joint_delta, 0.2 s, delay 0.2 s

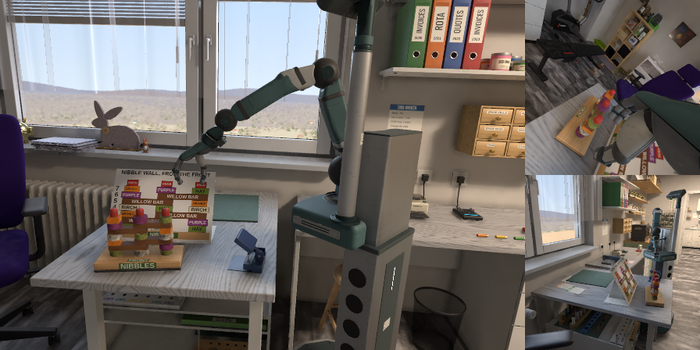R joints -49 11 112 19 0, 397 414 1052, 0 1 -100, 66 75 1, 56, tips 15 12 125, 24 82 125, 6 83 125. Torso joints 613. Base. Camera -547 1021 1341, 69 -69 -23, -70 -71 4

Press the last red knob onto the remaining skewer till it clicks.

R500495505503500499t500500500i500500500m500500500 B500500500
